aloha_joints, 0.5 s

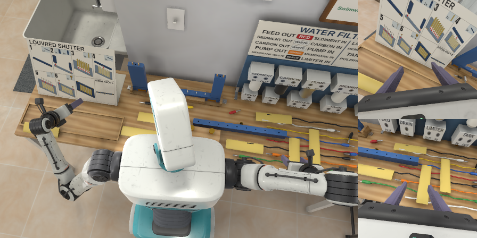R joints 19 141 -92 133 -114 -18 -154, 209 -520 851, 56 -2 -83, -5 -100 -1, 72. L joints -11 32 57 126 63 -98 17, 376 498 914, 70 -6 -71, 34 -85 41, 96. Torso joints 306. Base. Camera -209 -33 2106, 42 2 -91, 7 -100 0
[-0.194, 0.557, 0.996, 2.206, 1.099, -1.710, 0.298, 0.75, 0.331, 2.456, -1.602, 2.313, -1.984, -0.313, -2.681, 0.56, 0.306, 0.000, 0.000, 0.000]

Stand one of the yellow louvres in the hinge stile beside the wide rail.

[-0.194, 0.556, 0.996, 2.207, 1.098, -1.710, 0.297, 0.75, 0.307, 2.434, -1.692, 2.240, -2.010, -0.384, -2.668, 0.56, 0.306, 0.000, 0.000, 0.000]
